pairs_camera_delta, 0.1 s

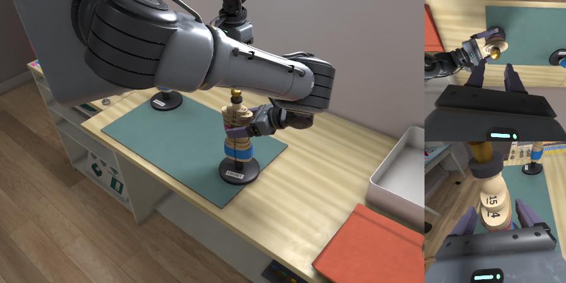R 76 -53 1173, -79 11 61, 43 -61 66, 85. L 62 -206 1047, 7 75 66, -63 -48 62, 44. Base. Camera 948, -7 -75 -65

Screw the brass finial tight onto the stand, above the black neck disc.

R: position x=+0 y=+0 z=-1 rotation rx=+0.0 ry=+0.0 rz=+0.0 | L: position x=+0 y=+0 z=+0 | base forward=+0 left=+0 turn_left=+0.0
